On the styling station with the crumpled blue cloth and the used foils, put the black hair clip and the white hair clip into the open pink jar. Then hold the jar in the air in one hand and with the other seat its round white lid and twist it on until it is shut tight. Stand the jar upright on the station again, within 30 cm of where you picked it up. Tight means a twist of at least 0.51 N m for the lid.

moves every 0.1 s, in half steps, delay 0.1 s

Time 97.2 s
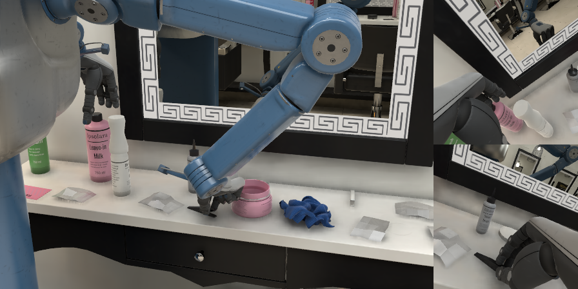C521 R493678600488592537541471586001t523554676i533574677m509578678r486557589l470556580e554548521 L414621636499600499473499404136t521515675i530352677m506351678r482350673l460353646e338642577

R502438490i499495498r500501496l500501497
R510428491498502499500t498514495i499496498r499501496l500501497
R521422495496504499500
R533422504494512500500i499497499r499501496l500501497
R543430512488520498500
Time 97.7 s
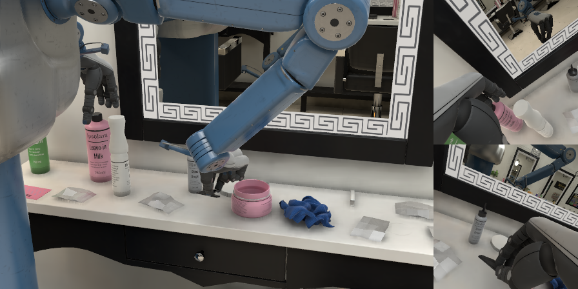C521 R497661599490593535545473585000t524555676i533572676m509577678r486558583l470558575e553532508 L414620636499600499473499404136t521515675i530352677m506351678r482350673l460353646e338642577

R547442518482528495500m499490495r500501497l500501497
R550450521479532494500t497514495r500502498
R547458522475538493500
R543464521473540492500
R539470521469542492500r500502499
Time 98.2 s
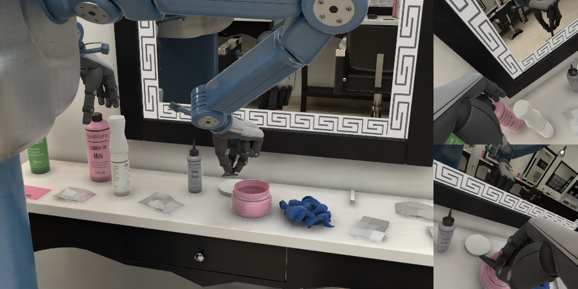C521 R511649603501599517568487572000t524555676i532572676m508577678r486560580l469559572e552527505 L414620636499600500473499404136t521515675i530352677m506351678r482350673l460353646e338642577

R537474521467546492500
R532476518466548489500
R523480517464548488500t496513496
R520486516463550490500
R518490515463550490500e506554624
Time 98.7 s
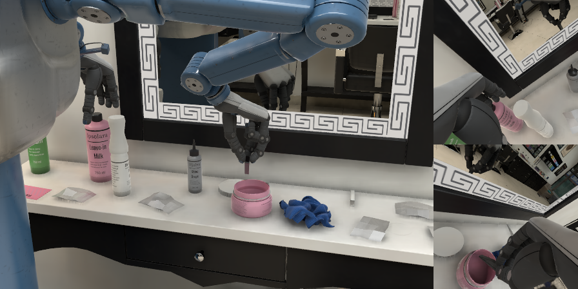C521 R519643606507599485592499539000t523555676i532572676m508577678r486561579l469559572e556539525 L414620636499600500473499404136t521515675i530352677m506351678r482350673l460353646e338642577

R516492515466546489500e502542618
R512496513467538490500
R509502510473530492500
R506508507481522493500
R505510504489514496500
